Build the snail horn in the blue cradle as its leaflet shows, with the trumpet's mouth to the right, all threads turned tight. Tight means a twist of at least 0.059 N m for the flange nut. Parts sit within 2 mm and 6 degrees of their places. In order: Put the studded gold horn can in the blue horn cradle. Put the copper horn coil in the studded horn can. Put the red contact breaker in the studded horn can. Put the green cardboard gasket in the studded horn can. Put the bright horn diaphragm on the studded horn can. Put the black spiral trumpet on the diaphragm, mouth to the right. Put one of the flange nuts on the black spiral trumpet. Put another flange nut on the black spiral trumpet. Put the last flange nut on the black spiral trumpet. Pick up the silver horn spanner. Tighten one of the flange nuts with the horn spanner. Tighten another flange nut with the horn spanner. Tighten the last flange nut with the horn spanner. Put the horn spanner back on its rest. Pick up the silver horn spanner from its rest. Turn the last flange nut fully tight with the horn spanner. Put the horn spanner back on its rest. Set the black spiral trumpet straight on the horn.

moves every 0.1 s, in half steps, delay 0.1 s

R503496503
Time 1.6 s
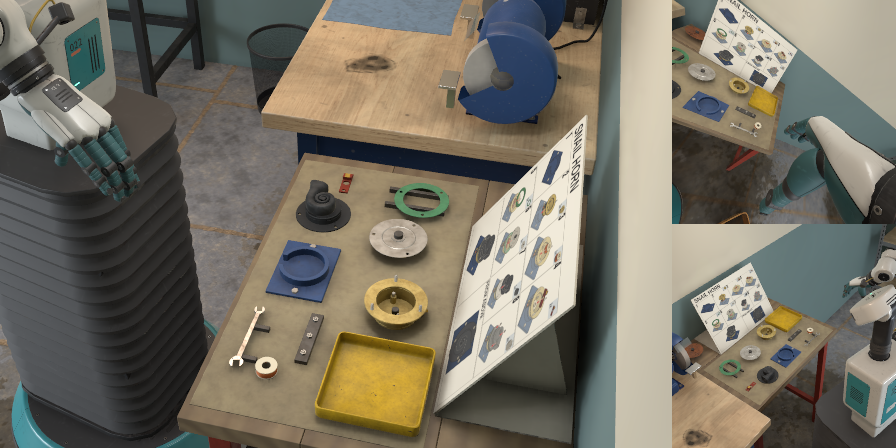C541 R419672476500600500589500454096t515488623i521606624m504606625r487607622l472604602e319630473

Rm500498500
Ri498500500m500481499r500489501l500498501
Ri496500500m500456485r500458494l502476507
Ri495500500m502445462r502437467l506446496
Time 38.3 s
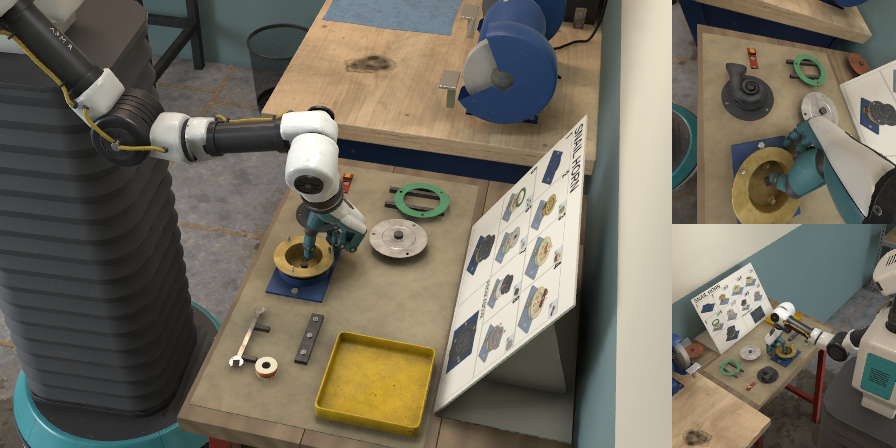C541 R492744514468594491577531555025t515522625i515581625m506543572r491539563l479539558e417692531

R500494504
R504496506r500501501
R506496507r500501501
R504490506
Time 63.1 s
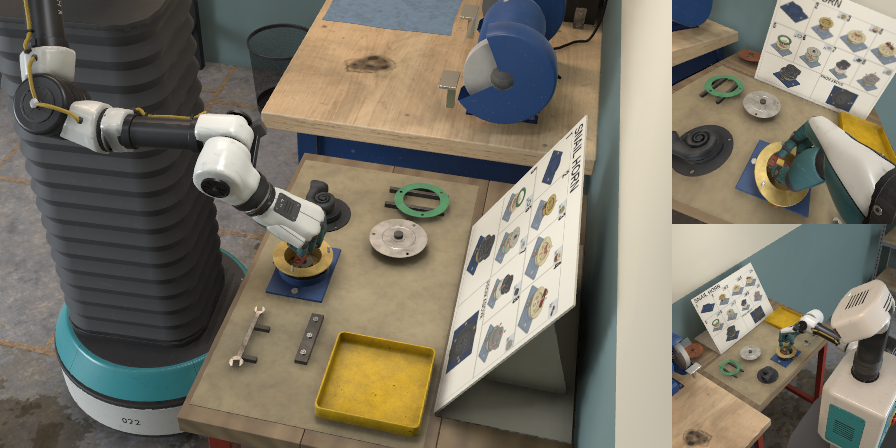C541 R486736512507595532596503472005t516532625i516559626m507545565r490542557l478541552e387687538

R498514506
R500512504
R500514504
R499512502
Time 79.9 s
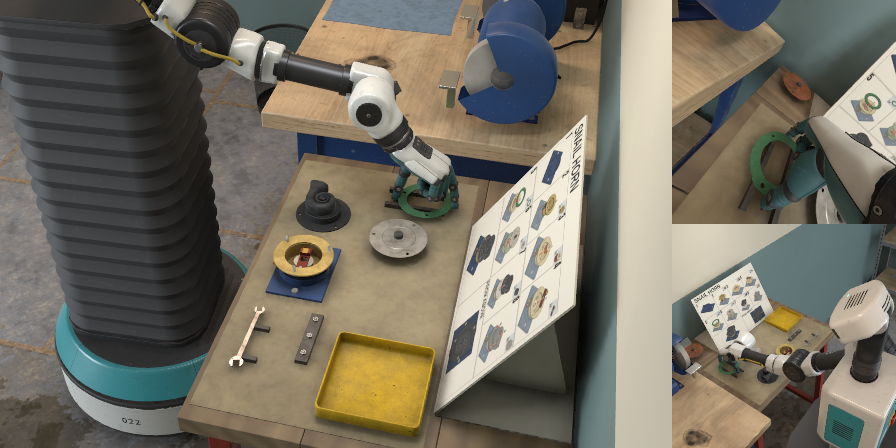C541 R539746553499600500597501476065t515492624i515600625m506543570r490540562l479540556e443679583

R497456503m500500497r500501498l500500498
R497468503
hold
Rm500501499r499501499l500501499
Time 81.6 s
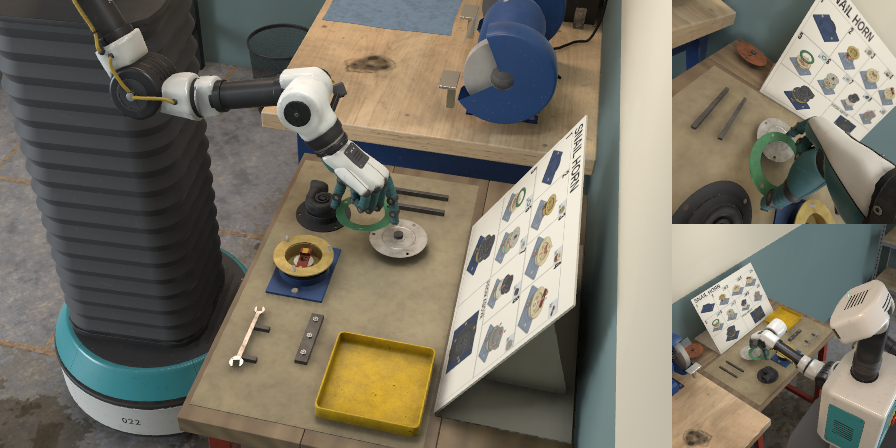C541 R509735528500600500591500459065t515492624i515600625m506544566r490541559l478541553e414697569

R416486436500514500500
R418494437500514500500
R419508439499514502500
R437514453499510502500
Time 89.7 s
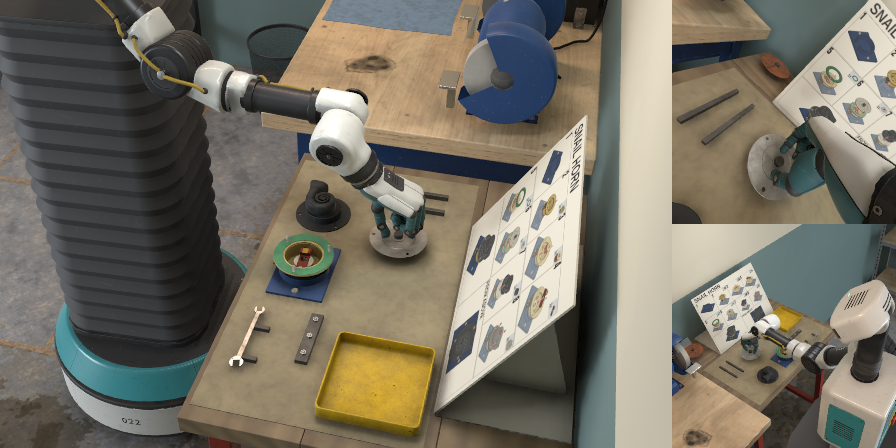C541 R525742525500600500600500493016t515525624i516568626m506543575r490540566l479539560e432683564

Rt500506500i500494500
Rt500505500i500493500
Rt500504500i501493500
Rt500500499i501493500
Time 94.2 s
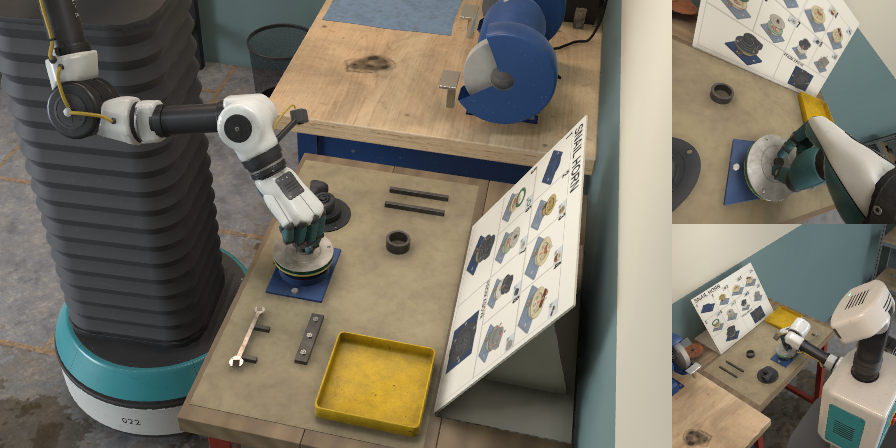C541 R485736509500600498574499433005t516532624i517558626m506545563r490543556l478542551e393699556

hold
hold
Rt501507498i500493498
Rt501503499i500498499
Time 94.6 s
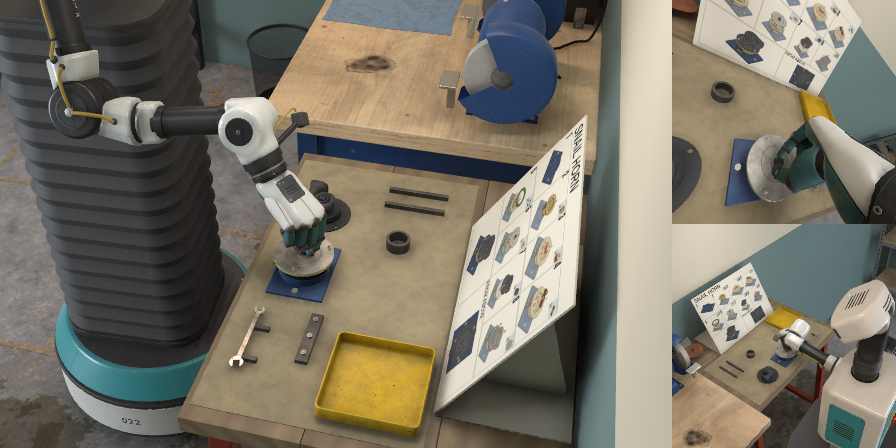C541 R485737509500600498574499433005t516532624i517558626m506545563r490543556l478542551e393699557

Rt500499500i500501500
Rt500497500i500503500
Rt500495500i500505500
Rt500492500i500510500m500498503r500498504l501498503
Rt499496500i499507500m500499504r500499504l500499503
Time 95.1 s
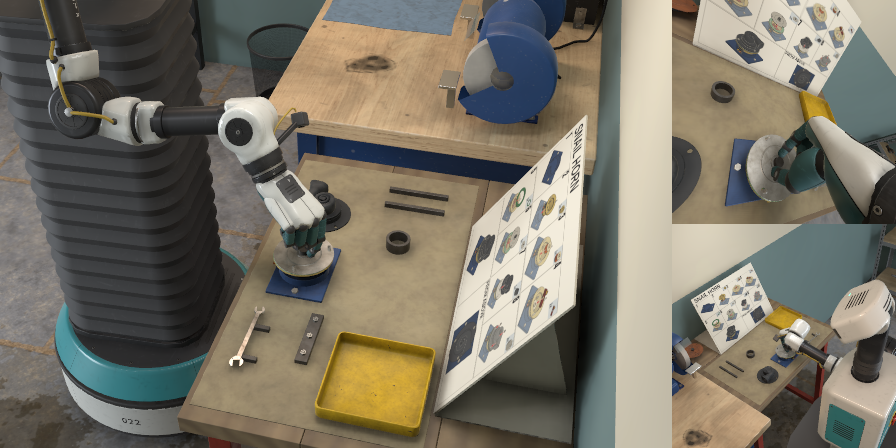C541 R485737509500600498574499433009t516529624i516561626m506545563r490543556l478542551e393699556

Rm500499508r500498507l500498505
Rt500501500
Rt500501500m500500502r500500503l500500503
R499496502m500500502r500500502l501500502
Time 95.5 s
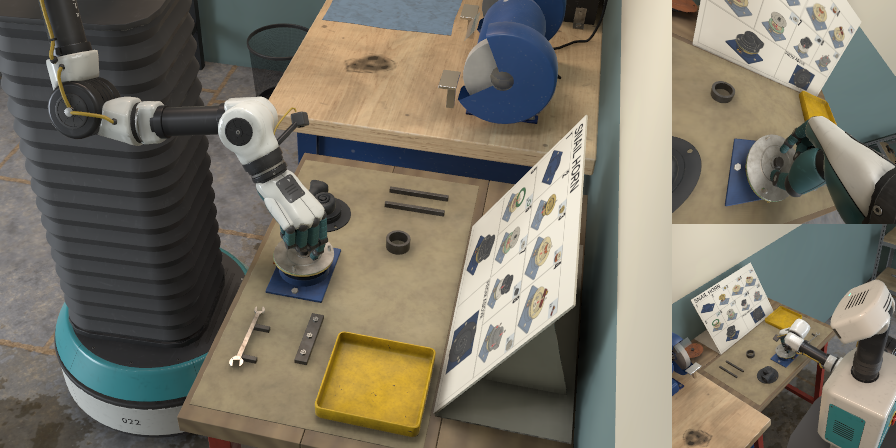C541 R485737509500600498574499433016t515525624i515569626m506543570r490540563l478540556e393699556

R499486502m500500502r500500502
R499474504
R499458504m500500502r500500501l500500501
R499452502r500500501
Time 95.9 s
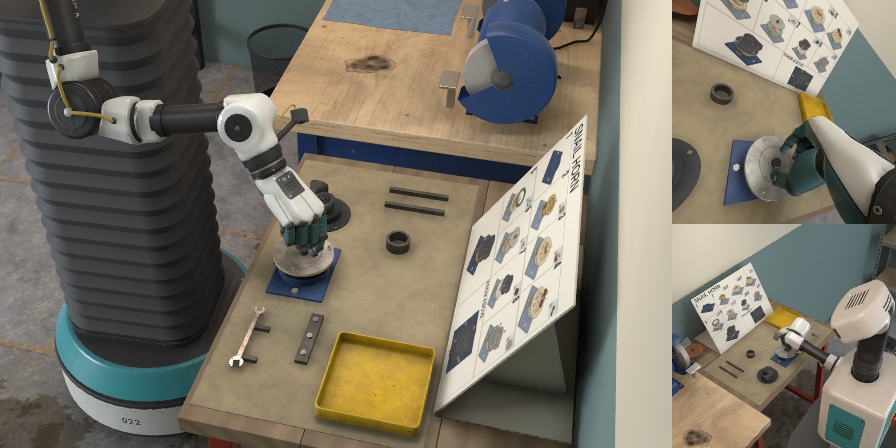C541 R485735509500600498574499433016t515525625i515569626m507543573r490540565l479540558e393698556

R499462502
Rl501499501
hold
hold
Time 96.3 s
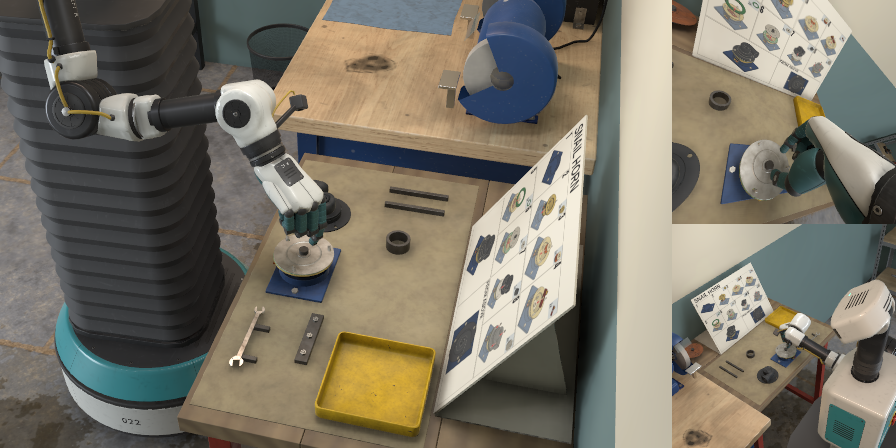C541 R485729509500600498574499433015t515525624i515569626m507543574r490540566l479539560e393697554

hold
hold
hold
R502498501
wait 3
R504496527500474500500t500495500i500505500
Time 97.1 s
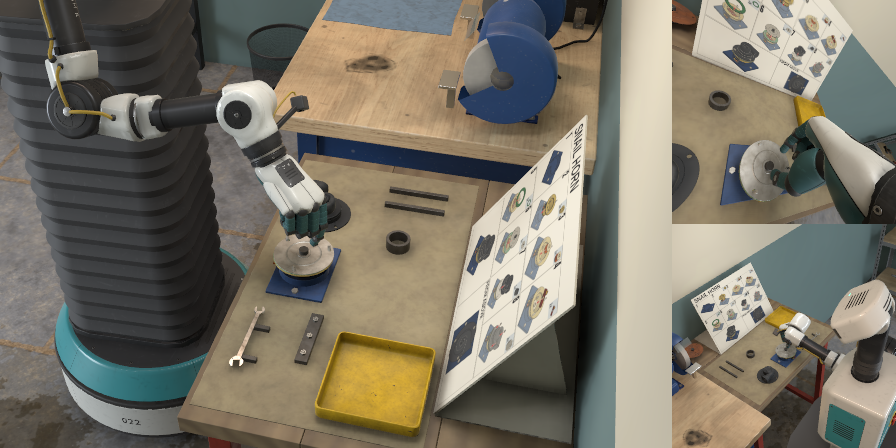C541 R485729509500600498574499433015t515525625i515569626m507543574r490540566l479539560e393697554

R508498551500450500500t500483500i500517500
R510500567500432500500t500476500i500524500
R512502567500432500500
R514502568500432500500i500509499
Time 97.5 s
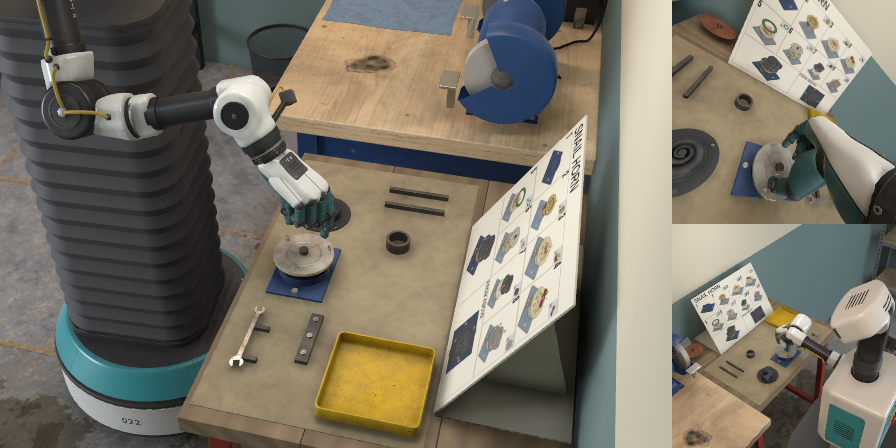C541 R487730518500600498591500459044t515506625i515589626m507543574r490540566l479539560e390698553

R514506568502432501500
R511508569502430501500
R511510569503430499500
R512510567503430499500
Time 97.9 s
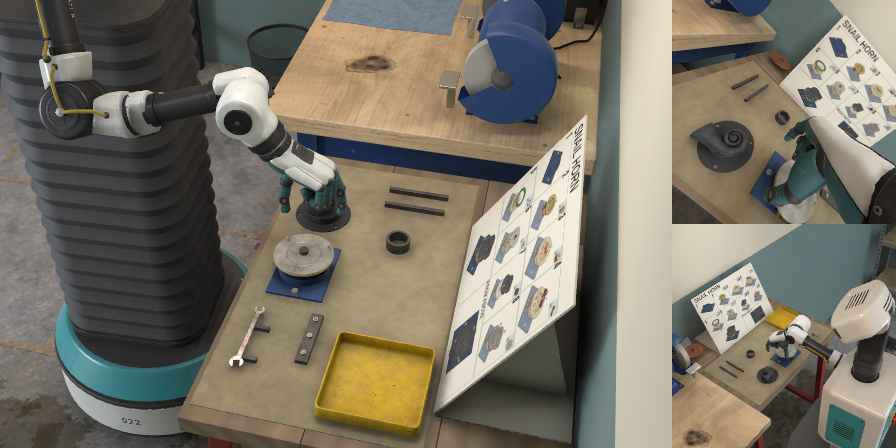C541 R489731529500600498600500496053t515500625i515593625m507543574r490540566l479539560e391697553

R514512568502432501500
R514514568502430501500
R513514564502436501500
R508508544502456501500
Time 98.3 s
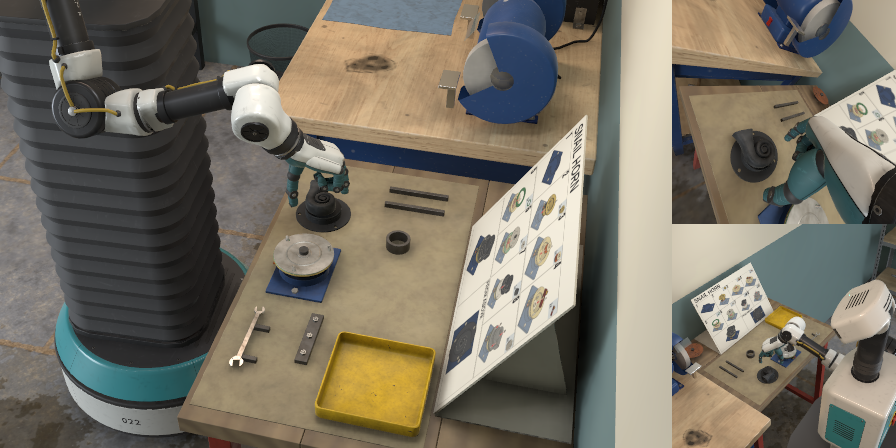C541 R491735543500600500589500546053t515500624i515594625m507543574r490540566l479539560e398698556

hold
hold
hold
hold
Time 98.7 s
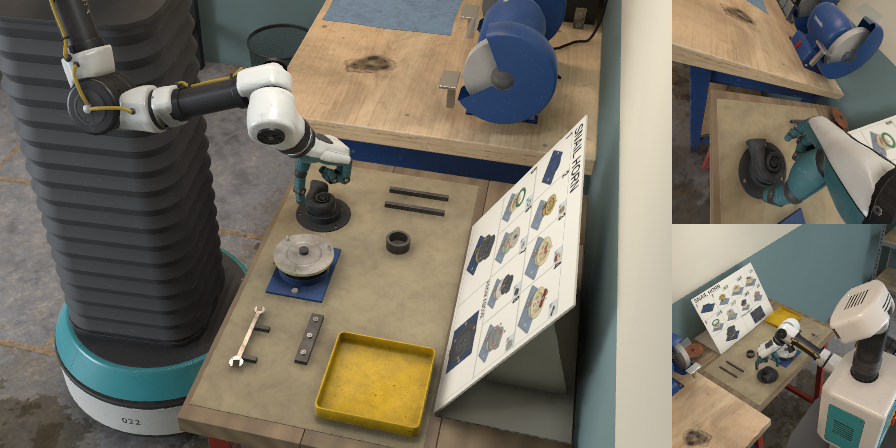C541 R492736547500600500582500558053t515500625i515594625m507543574r490540566l479539560e401697557

hold
hold
R500514504
R500530504
R500542504499500502500
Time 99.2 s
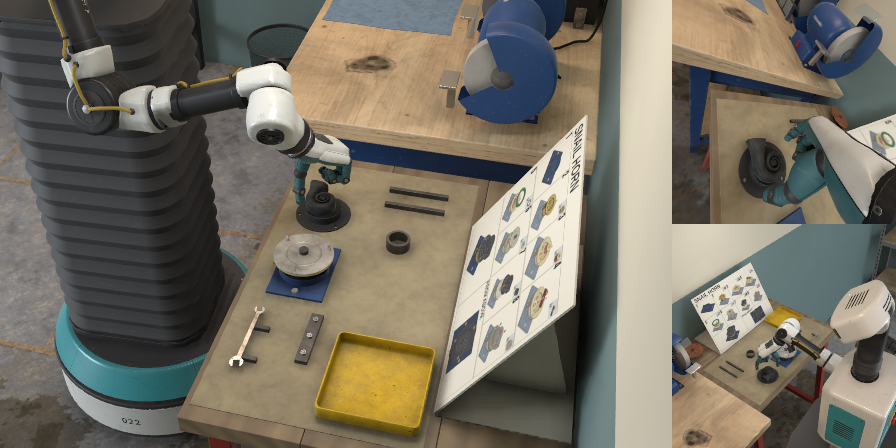C541 R492736546500600500582500557053t515500624i515594625m507543574r490540566l479539560e401698558

R499540502
R499536502
R499528502
R499514502
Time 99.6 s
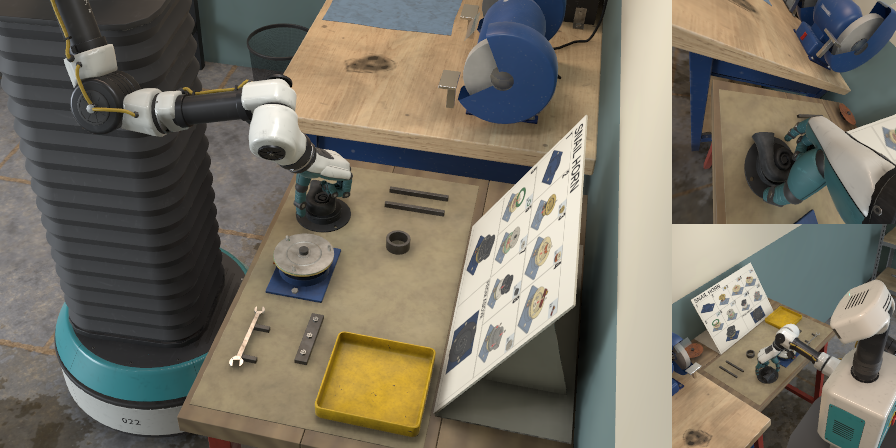C541 R492744547499600500582501557053t515500624i515594625m507543574r490540566l479539560e401699560

hold
hold
Rt500504500i500495500
hold
Rt500504500i500495500
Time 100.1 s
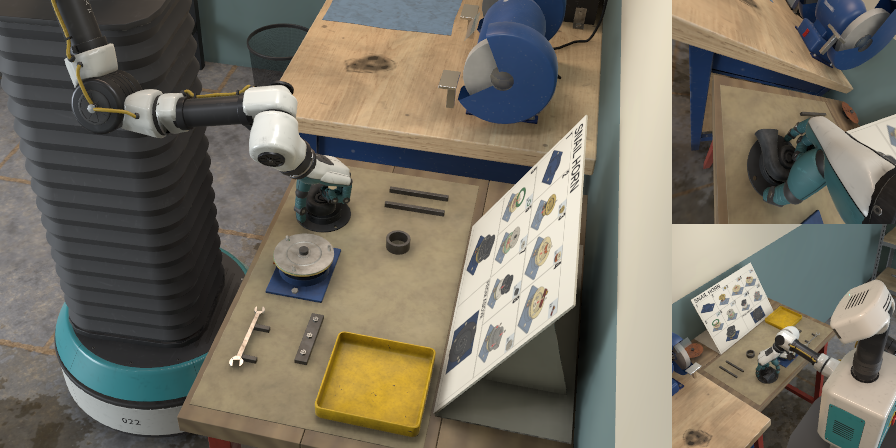C541 R492747547499600500582501557050t515502625i515591625m507543574r490540566l479539560e401699561

Rt500504500i500495500
Rt500504500i500495500
Rt500504500i500495500
Rt500504500i500495500
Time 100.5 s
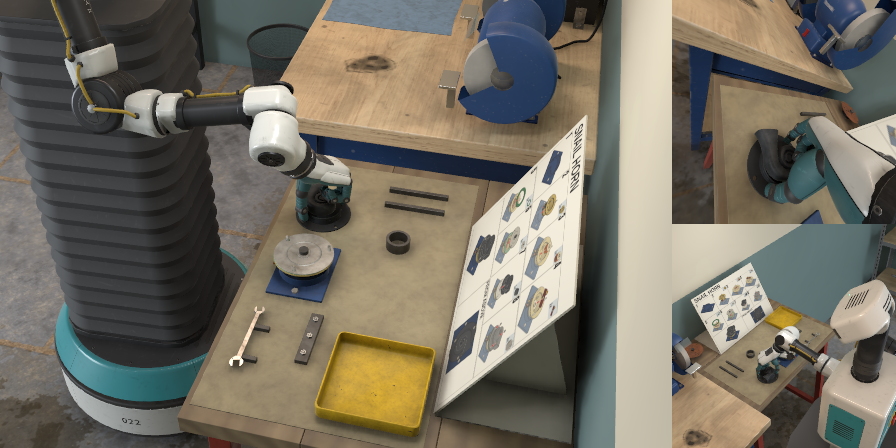C541 R492747547499600500582501557042t515507624i515585625m507543574r490540566l479539560e401699561

Rt500499500i500499500
Rt500505500i500494500r500500499l500500499
Rt501511500i501489500m500500497r500500497l500500498
Rt501515499i501485499l501500497
R499486502m500500497r500500497
R499474502t501516499i501485499m500500497r500500497l501501497
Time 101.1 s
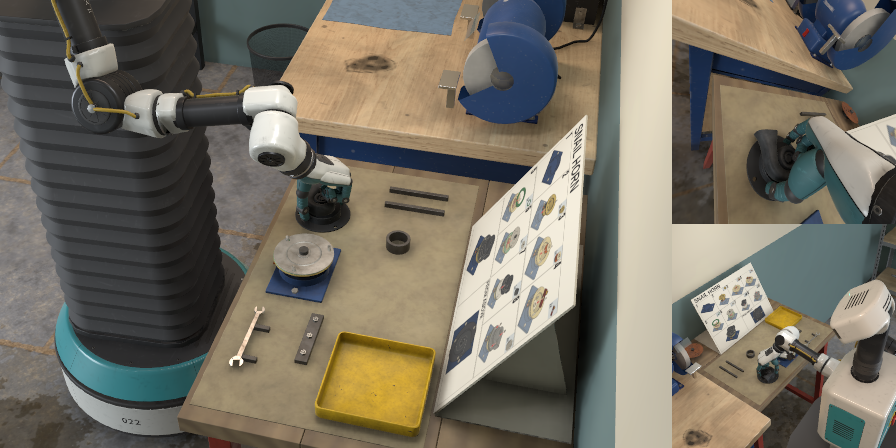C541 R492747547499600500582501557039t515508624i515582626m507543571r490540564l479539557e401699561

R499460502t501515499m500500497r500500497
R499456504i501485498m500500497r500500497l500500498
R499464502m500500497r500501497l500500498
hold
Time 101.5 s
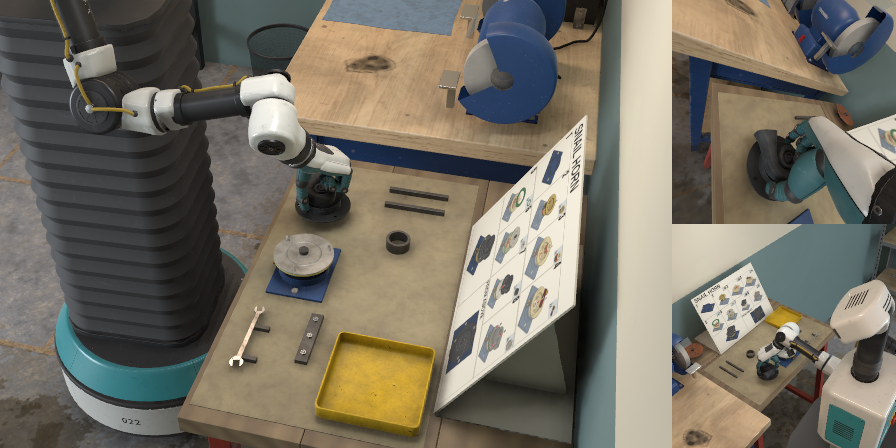C541 R492740547499600500582501557039t515508624i515582625m507543567r490540560l479539554e401698559

R499494502m500500497r500501497l500501498
hold
hold
R499492493500522500500t500515499m500501499r500501499l500501499
R496488483500544500500
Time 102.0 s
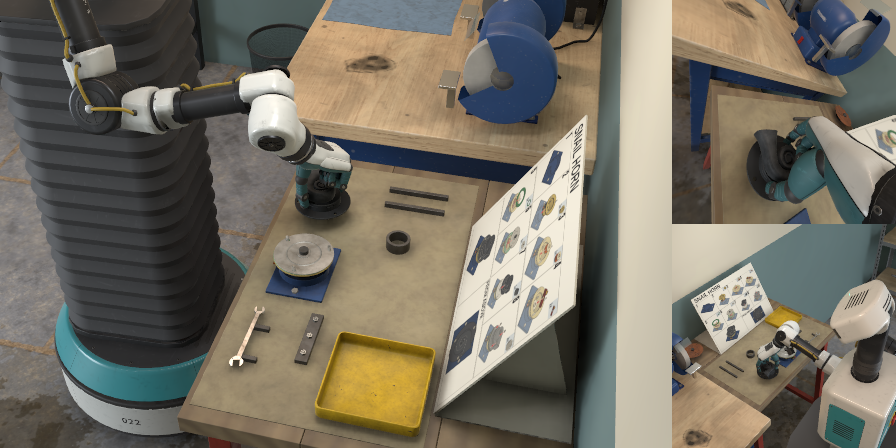C541 R492739547499600500582501557039t515508624i515582625m507543564r490541557l479540552e401698559

R492484477500558500500
R492484477500560500500m500501499r499501499l500501499
R492484477500560500500
R495486476498560499500
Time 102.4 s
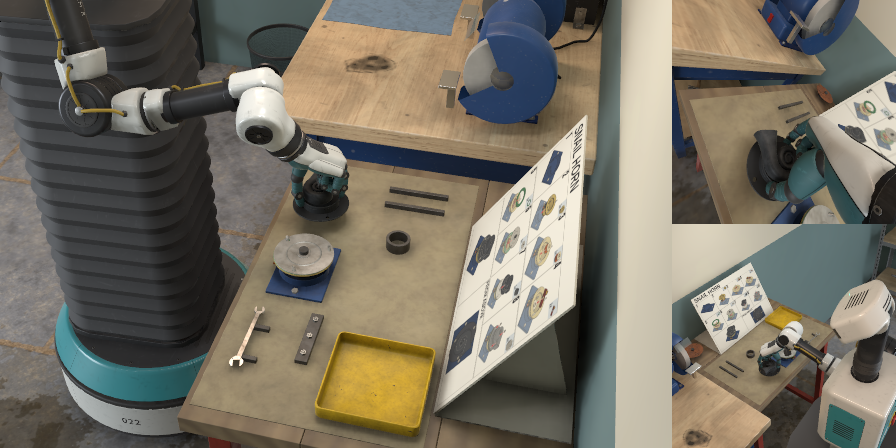C541 R491737542499600501597501524040t515508624i515582625m507545563r490542556l478542551e395700560

R495484476498560499500
R495486476498560499500
R495484476500560500500
R495486476500562500500
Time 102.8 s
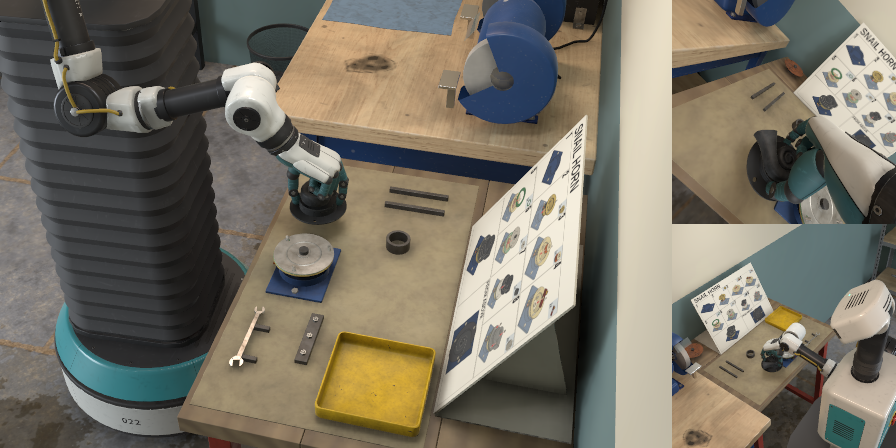C541 R490735538499600501599501490040t515508624i515582625m507545563r489543556l478542551e393702564

R495484476500562500500
R494486478500560500500
R494486478499558502500
R495488476499560502500
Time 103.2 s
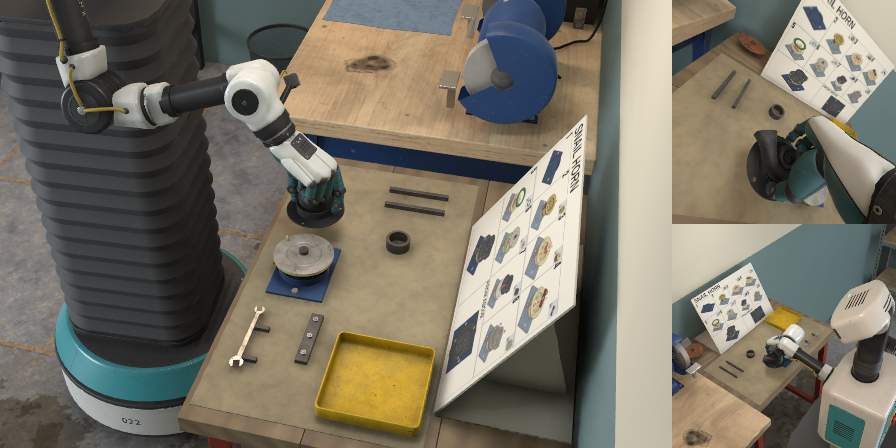C541 R489733533500600501587500451040t515508624i515582625m507545563r489543556l478542551e395703569

R495490476499560502500
R495492476498560499500
R495494476498560499500
R495494476500560500500
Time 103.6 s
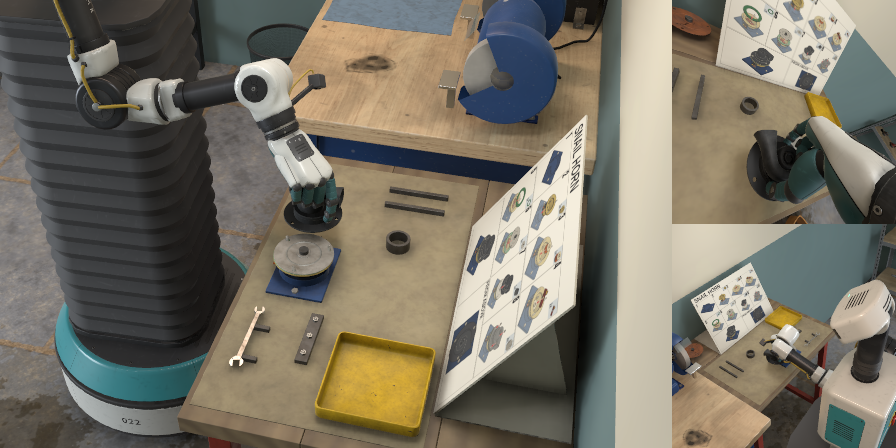C541 R488731528500600501562501422040t515508624i515582625m507545563r489543556l478542551e400704573

R495494476499560502500
R494496478499560502500
R492498477499562502500
R493498475500562500500
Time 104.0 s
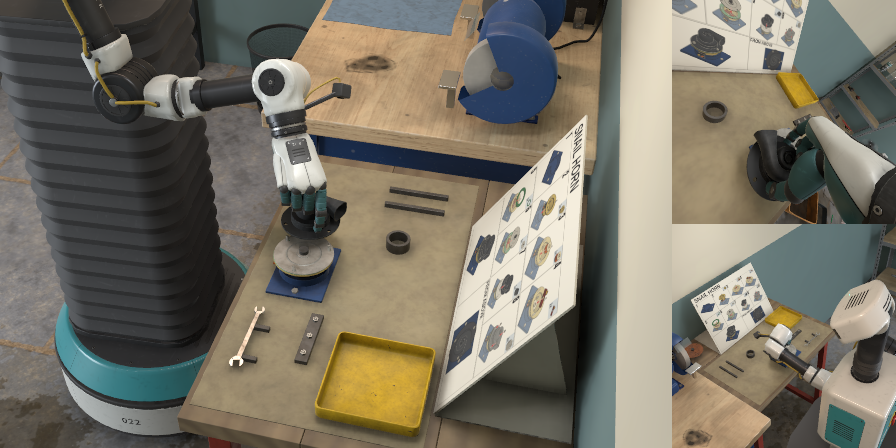C541 R487731522500600501522501403040t515508624i515582625m507545563r489543556l478542551e410701575

R495496476500560500500
R495496476500560500500
R495496476500560500500
R493498475500560500500
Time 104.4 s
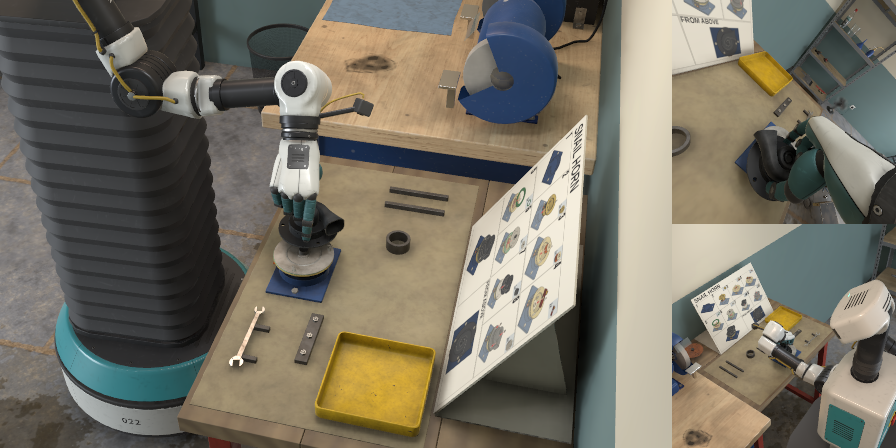C541 R486731518501600501488501401040t515508624i515582625m507545563r489543556l478542551e416698574

R493498475500560500500
R492500477500560500500
R493502475500560500500
R492504477499556502500
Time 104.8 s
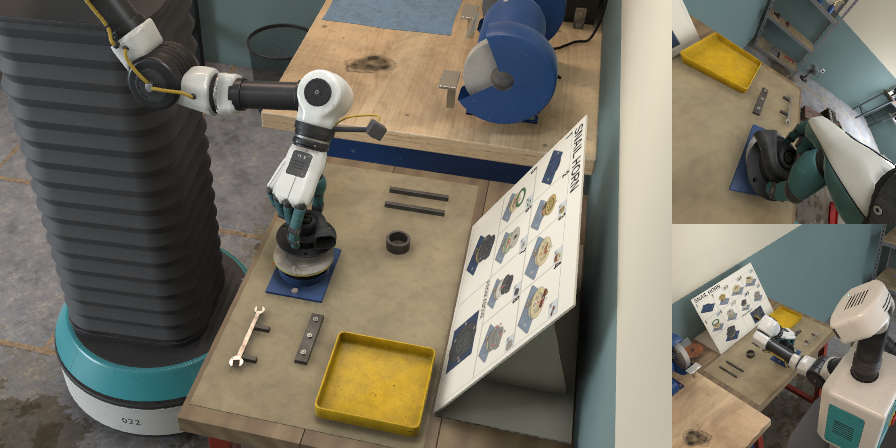C541 R485732513501600501450501413040t515508624i515582625m507545563r489543556l478542551e425691571

R494500487499538502500
R497496497500518500500
hold
hold
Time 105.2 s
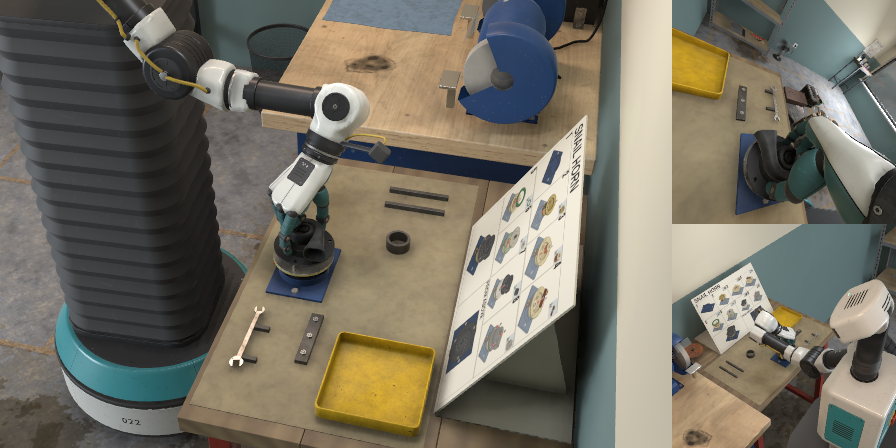C541 R485733510501600500429501430040t515508624i515582625m507545563r489543556l478542551e432685568

hold
R496502500498500499500
R494506498497502497500
R494510498
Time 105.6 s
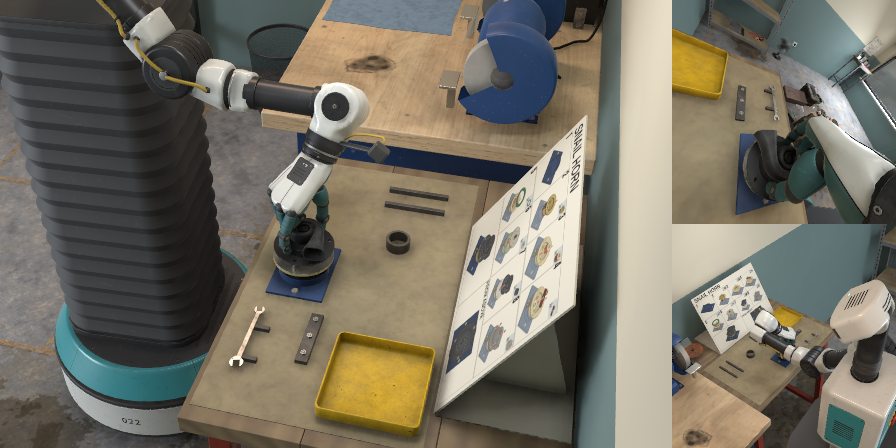C541 R485733510501600500429501430040t515508624i515582625m507545563r489543556l478542551e432685568

R496510499
R497510501
R499510504
R499506504
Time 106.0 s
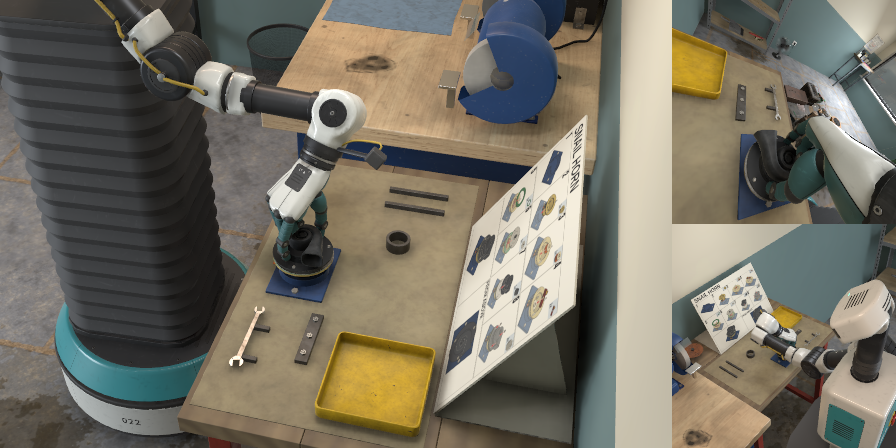C541 R484736509502600499428501431040t515508624i515582625m507545563r489543556l478542551e431686567

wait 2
Rt501512499i501489499
Rt500504500i500496500
Rt500499500i500501500
Rt500497500i500503500
Rt500495500i500505500
Rt500491500i500511500m500499505r500500503l501498503
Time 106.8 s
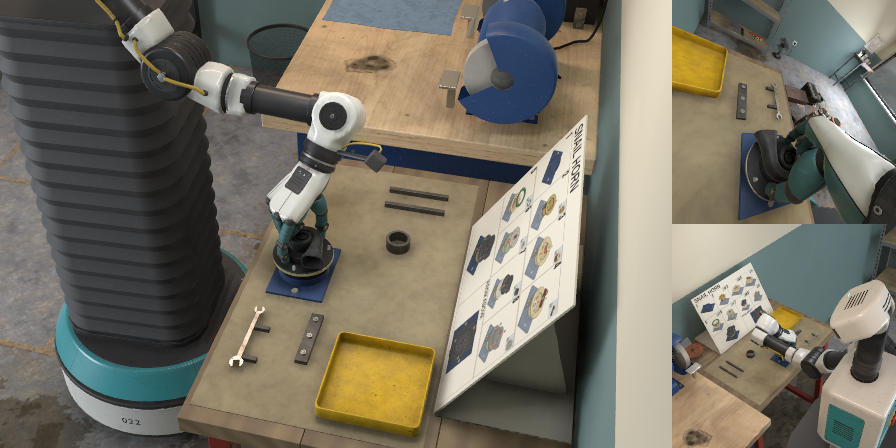C541 R484737509502600499428501431044t514506624i515584625m507545563r489543556l478542551e431686568

Rt500495500i500512500m500499506r500499504l500499503
Ri501509500m500500506r500498507l501498506
R499494502i500501500m500500506r500500504l500499504
R499486502i500497500m500500505r500500504
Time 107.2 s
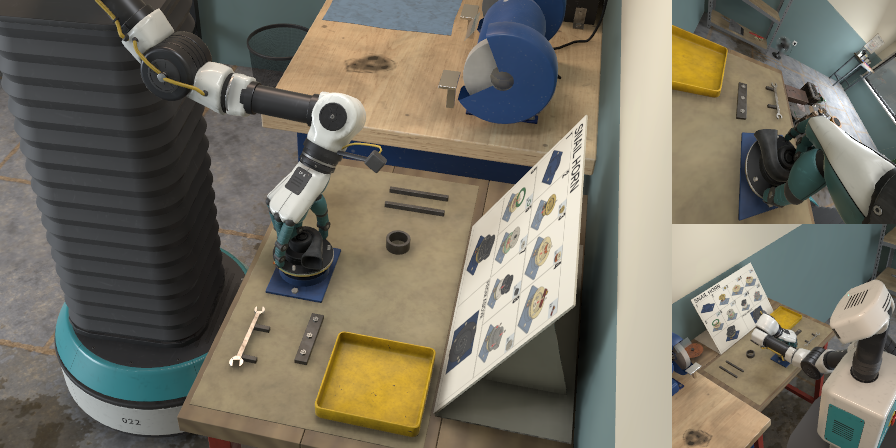C541 R484737509502600499428501431056t514500624i515597625m507544569r490541562l478540556e431686568

R499476502t501500500m500500502l500500502
R499464502m500500502r500500502
R499456502r500500502l501500502
R497450501
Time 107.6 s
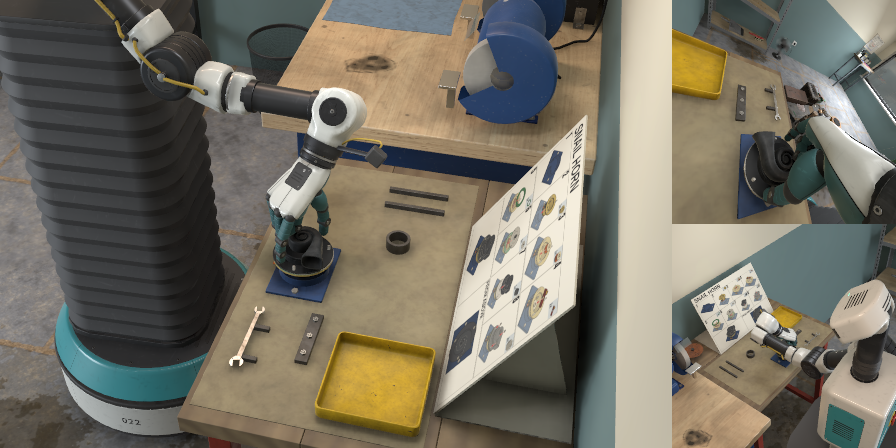C541 R484734509502600499428501431054t515500624i515594625m507544573r490541564l478540558e431686567

R497452501r500499501
R497466503
R499484504
hold
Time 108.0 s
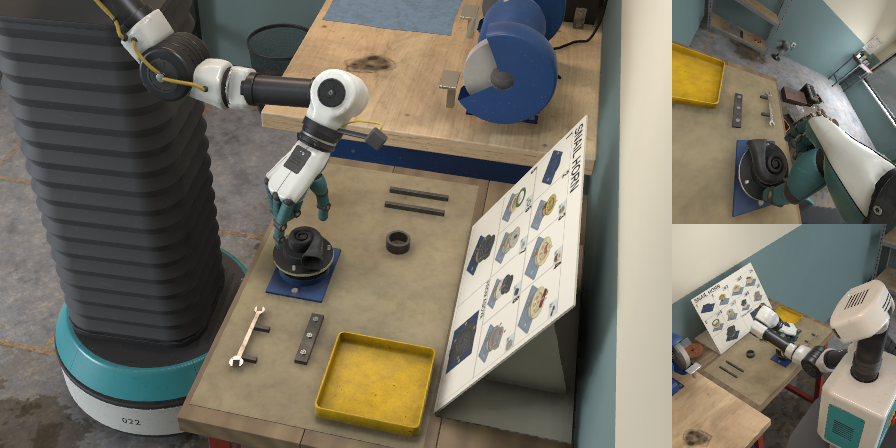C541 R484726509503600499428501431054t515500624i515594625m507544574r490541566l479540559e431685567

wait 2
Rt500497500i500503500
Rt500493500i500508500
Rt500490499i500510499
Rt500491498i500508498
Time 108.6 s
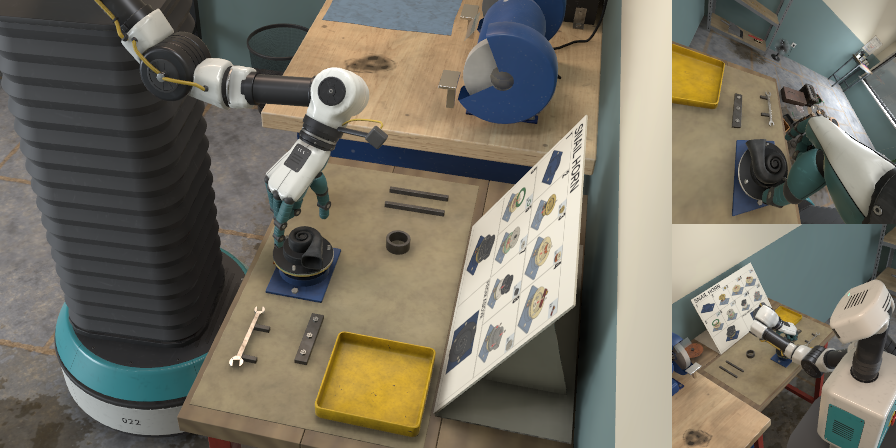C541 R484726509502600499428501431062t515495624i515600625m507544574r490540566l479540559e431685567

Rt500495499
hold
hold
hold
hold
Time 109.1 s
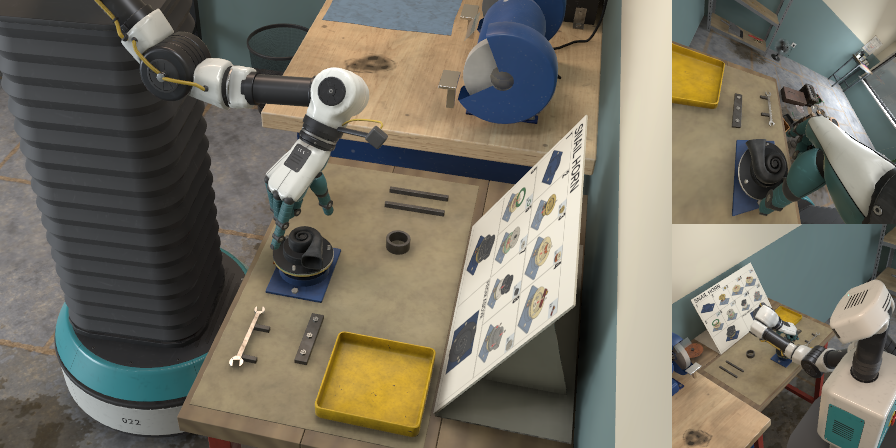C541 R484726509502600499428501431071t515488623i515604624m507544574r490540566l479540559e431685567

R502500484495474496500t500511501i500488501
R504504463491448490500
R505506450489432485500t500513500i500488498
R504504448490430483500t500510496i500490489
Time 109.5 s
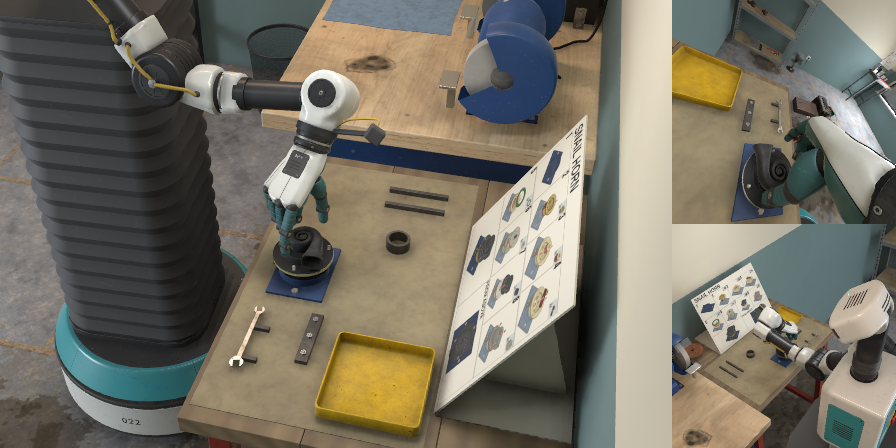C541 R485727503508600497449501414052t515500624i515591625m507544574r490540566l479540559e424690565

R506506448492430484500t500512489i501488482
R506506448492430482500t500512484i501490486
R508506447495430481500t501510487i502490493
R506506447497430480500t501512492i501490498
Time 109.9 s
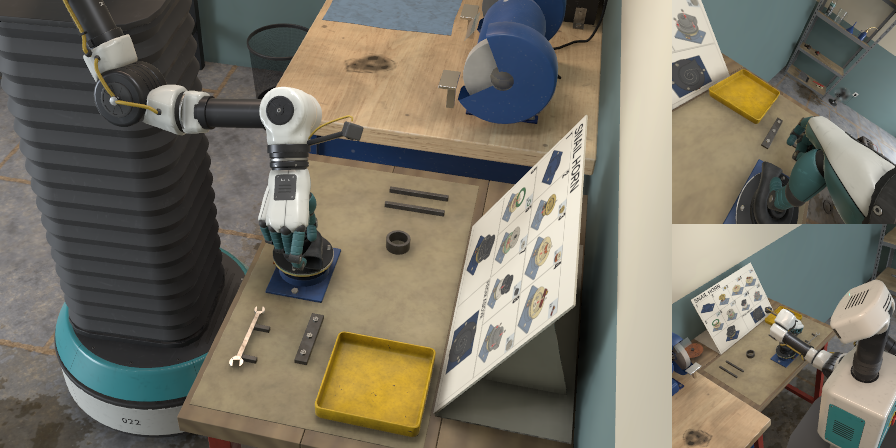C541 R487729495519598498486501401031t516514611i516577608m507544574r490540566l479540559e412694559

R506506447501430481500t501510497i501488500
R506510447503430482500t501511499i501490500
R508522447505432483500i501495500
R507538451505438483500t501505500i501497500
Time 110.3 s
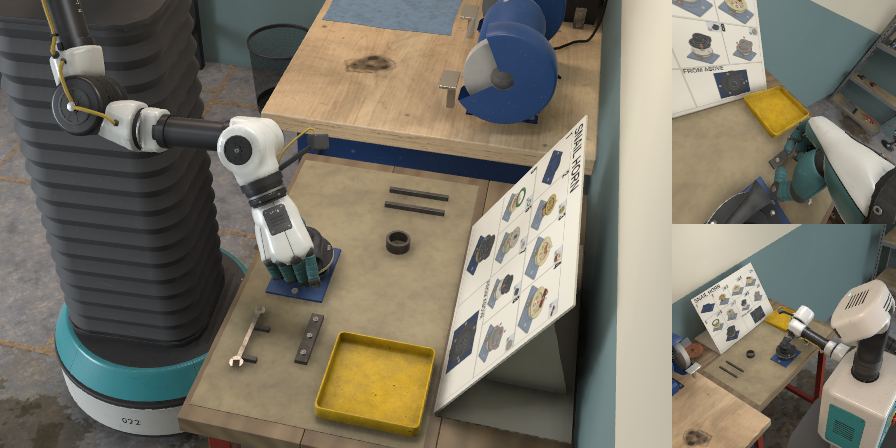C541 R489731485528596510531501405012t517527607i518564608m507544574r490540566l479540559e399691546

R503550467503458486500t500501500i500499500
R500554485t500500498i501493497m500500499r500500499l500500499
R501556498t500499500i500499500m499500500r500500501l500499500
R500552504t500503499i500497499r501500500
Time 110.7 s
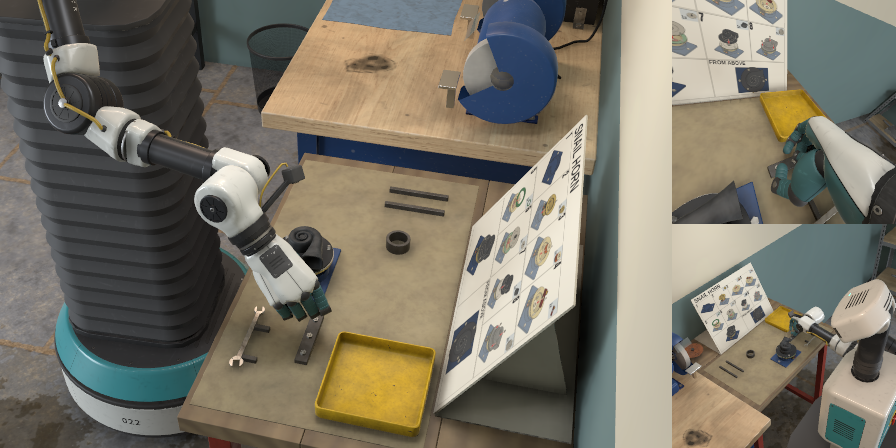C541 R490741479531593519553500415007t517530606i519559606m507544573r490540565l478540559e398687541

R499534504t501511496i501493496m500500498r500500498l501500498
Rt500501500i499500500m500500501r500500499l501500500
Rt500499502i499504502r500500501l500500501
Ri499506503
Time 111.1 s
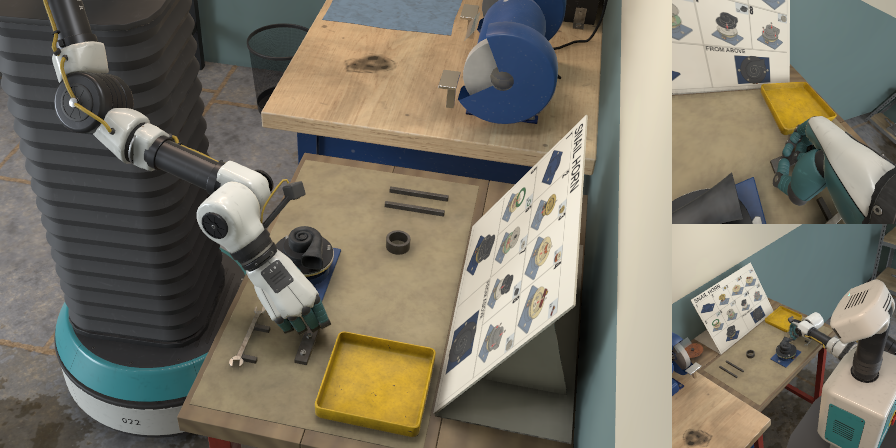C541 R490747479531593519553500415003t518534605i518558607m506544574r490540565l479539559e401688543

Rt500499501
hold
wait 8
R499500502
R500504500499500502500
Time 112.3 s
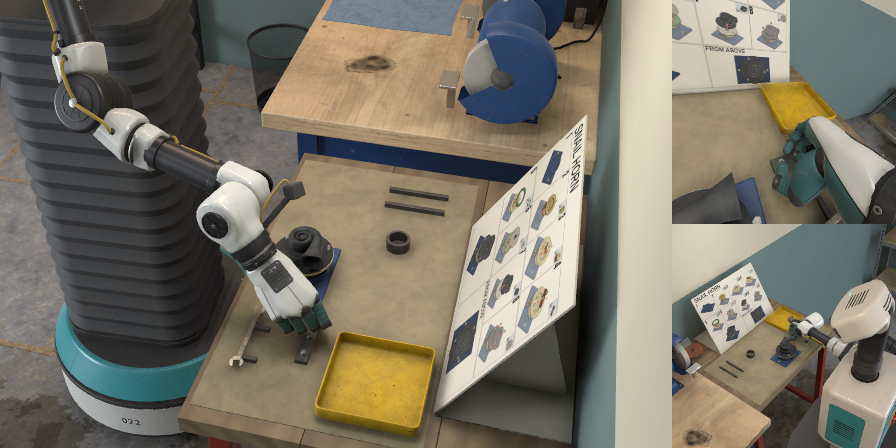C541 R490748479531593519553500415005t518533606i518561608m506544575r490540566l478539560e401688543

R499506502
R499506502
R499506502
R499504502
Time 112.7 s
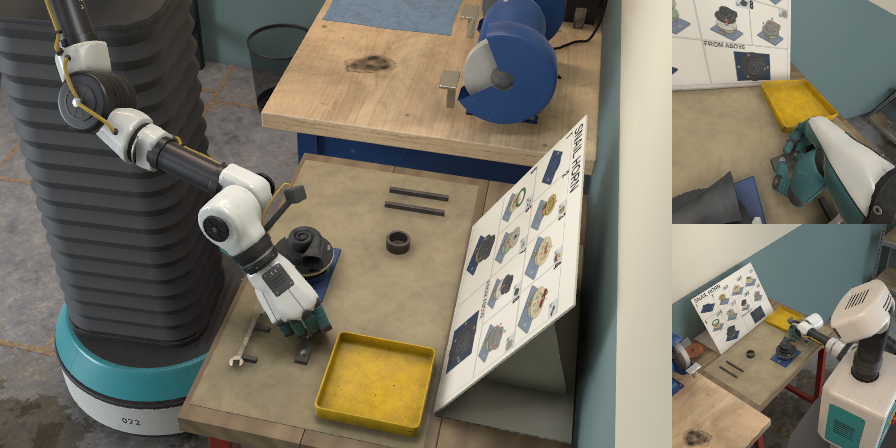C541 R490750479530593519553500415005t518533606i518561608m506544575r490540566l478539560e403688544

R499502502
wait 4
Rt500499500
R496496505
hold
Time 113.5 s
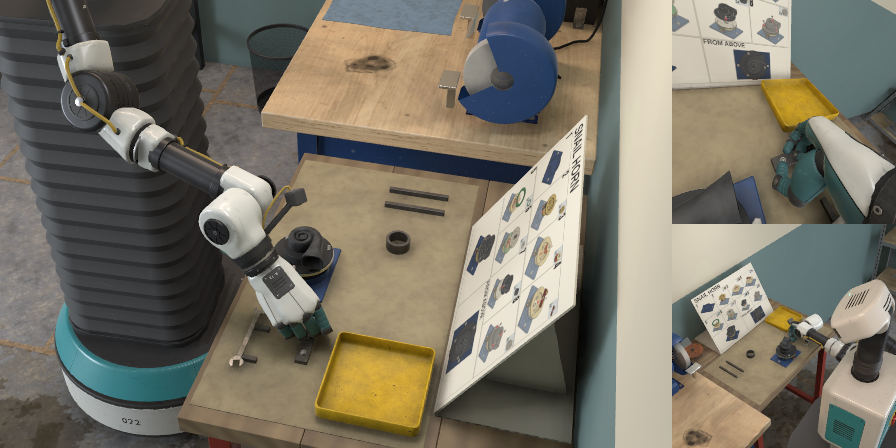C541 R490750479530593519553500415005t518533606i518561608m506544575r490540566l478539560e404688544

hold
hold
Rt500505500i501495500
Ri500495500
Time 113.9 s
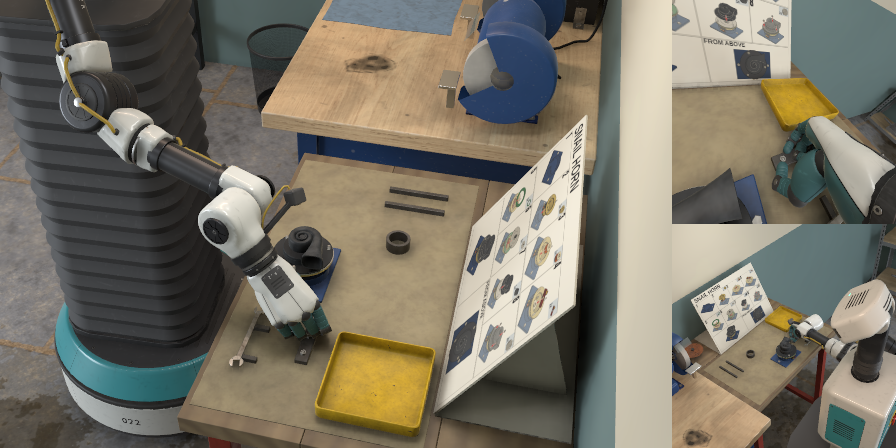C541 R490750479530593519553500415005t518532606i518561608m506544575r490540566l478539560e403688544

Ri500495500
Ri500495500
Rt500501500i501495500
Rt500498499i500499499
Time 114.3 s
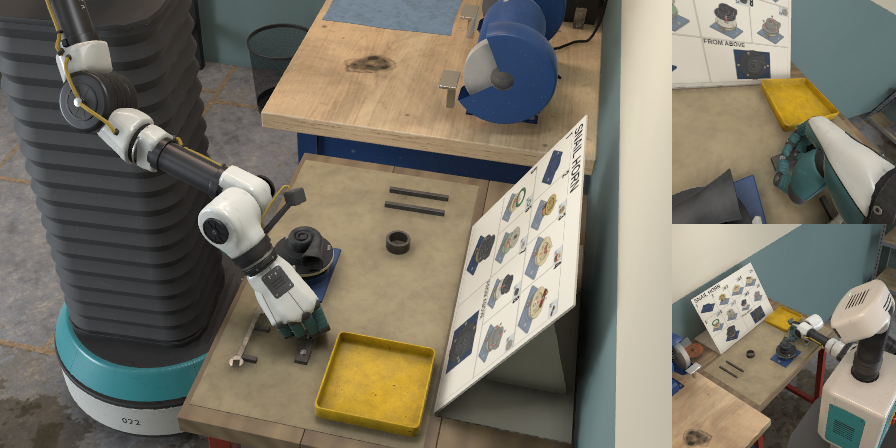C541 R490750479530593519553500415000t518536606i519556608m506544574r490540566l478539560e403688544

Rt500501498i500498498m500500498r500500498l501501499
Rt500502498i500498498m500500497r500500497l501500497
Rt500503499i500496499m500500497l501500497
Rt500502499i500498499m500500497r500500497
